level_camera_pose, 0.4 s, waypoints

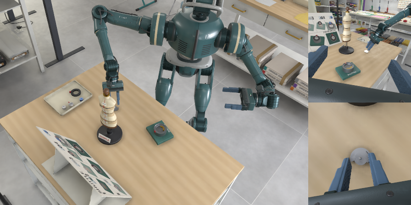R -138 1202 1052, 10 88 -46, -98 1 -19, 32. L 404 957 901, -99 7 10, 11 13 99, 110. Base. Camera 1242, 5 75 66, 100 -7 0
R465801513510588454402501481032 L601739475401507510511513599110 B500500500

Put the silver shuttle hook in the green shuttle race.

R466804511510588454402501482023
